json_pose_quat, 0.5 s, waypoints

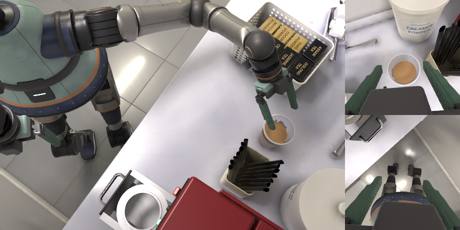R 345 42 1224, 0 0 -100, 0 -100 0, 80. L 355 665 1110, 57 33 -75, 49 -87 -1, 80. Camera 564 312 1887, -33 7 -94, 20 98 0
{"right": {"position": [0.345, 0.042, 1.224], "rotation": [0.000, -1.000, 0.000, -0.001], "gripper": 0.080}, "left": {"position": [0.355, 0.665, 1.110], "rotation": [0.094, -0.906, -0.235, -0.339], "gripper": 0.080}}

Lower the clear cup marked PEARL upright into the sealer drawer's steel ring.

{"left": {"position": [0.357, 0.661, 1.102], "rotation": [0.087, -0.907, -0.244, -0.332]}}
